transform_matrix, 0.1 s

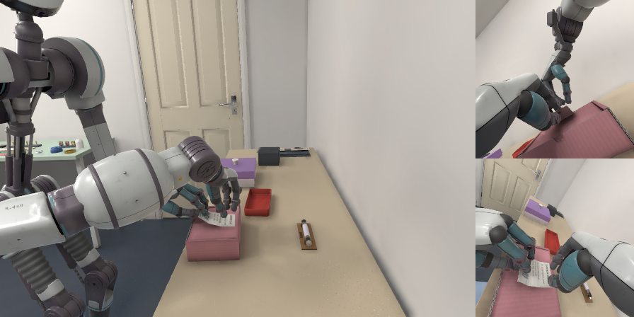R 679 -18 899, 3 17 -99, 21 96 17, 13, tips 21 41 153, 30 75 154, 6 75 154. L 597 -14 881, 80 20 -57, -55 -14 -82, 0, tips 22 -49 153, 34 -66 154, 9 -66 154. Base. Camera 931 -795 1295, -25 92 -29, 97 24 -6
right matrix: -0.977 0.210 0.032 0.679 0.212 0.963 0.168 -0.018 0.004 0.171 -0.985 0.899; gripper: 0.013; thumb: 0.021 0.041 0.153; index: 0.030 0.075 0.154; middle: 0.006 0.075 0.154
left matrix: 0.248 -0.553 0.795 0.597 -0.969 -0.142 0.203 -0.014 0.001 -0.821 -0.571 0.881; gripper: 0.000; thumb: 0.022 -0.049 0.153; index: 0.034 -0.066 0.154; middle: 0.009 -0.066 0.154
base: 0.000 0.000 0.000

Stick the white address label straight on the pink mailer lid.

right matrix: -0.977 0.210 0.037 0.677 0.213 0.962 0.169 -0.007 0.000 0.173 -0.985 0.880; index: 0.030 0.074 0.155
left matrix: 0.247 -0.553 0.796 0.597 -0.969 -0.141 0.202 -0.014 0.000 -0.821 -0.571 0.881; thumb: 0.022 -0.056 0.151; index: 0.032 -0.062 0.153; middle: 0.008 -0.062 0.152
